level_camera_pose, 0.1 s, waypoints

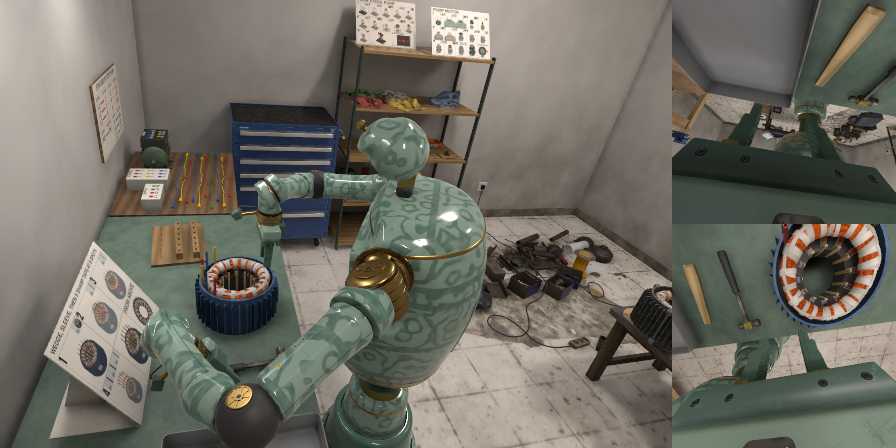R -122 696 1001, -4 100 -1, -31 0 95, 40. L -133 782 614, 60 80 6, -14 3 99, 60. Base. Camera 1772, 6 49 87, 99 -11 0
R469674500496600499469500595040 L467695404560580506486503599060 B500500500

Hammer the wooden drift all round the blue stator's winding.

R471674515497600498469501595040 L467695404559580506486503599060
